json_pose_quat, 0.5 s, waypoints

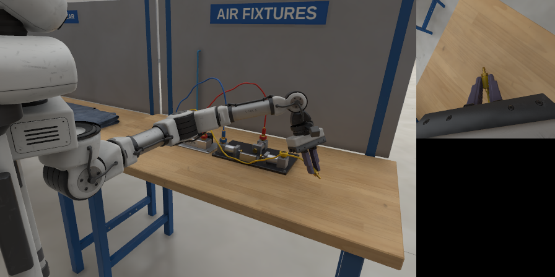R 903 -179 91, 14 -36 -92, -95 21 -23, 14. Camera 156 -655 490, 54 77 -35, 83 -56 2
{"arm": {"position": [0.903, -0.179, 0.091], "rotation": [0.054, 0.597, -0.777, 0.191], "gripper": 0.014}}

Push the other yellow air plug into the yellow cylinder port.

{"arm": {"position": [0.921, -0.109, 0.123], "rotation": [-0.143, 0.431, -0.886, 0.097], "gripper": 0.000}}
